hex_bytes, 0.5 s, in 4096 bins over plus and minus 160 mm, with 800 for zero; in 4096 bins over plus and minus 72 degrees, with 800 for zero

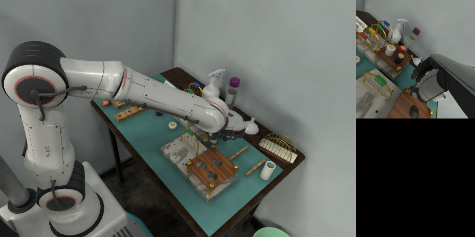R 192 685 613, 5 100 6, 66 -7 75, 25, tips 22 46 175, 33 91 178, 9 92 178, -14 57 94, -30 55 84. Base. Camera 808, 3 69 73, 100 -5 0

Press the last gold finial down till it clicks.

8087F282C8027FD802C158027C7811800800800800800800800800800800800800800800800
